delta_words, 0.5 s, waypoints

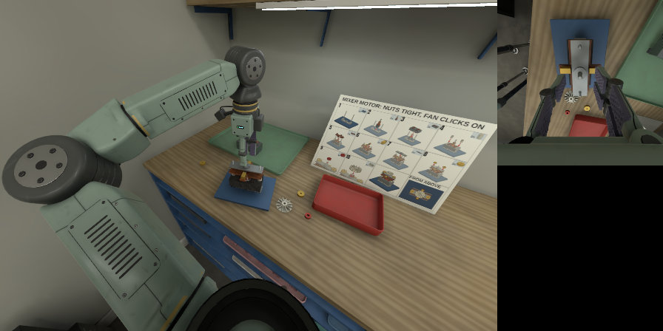R -8 325 409, 0 100 0, 29 0 96, 46. Base. Head 3 42. Camera 1350, 0 67 74, 100 0 0

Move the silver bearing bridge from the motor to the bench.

R down 33 B500500500
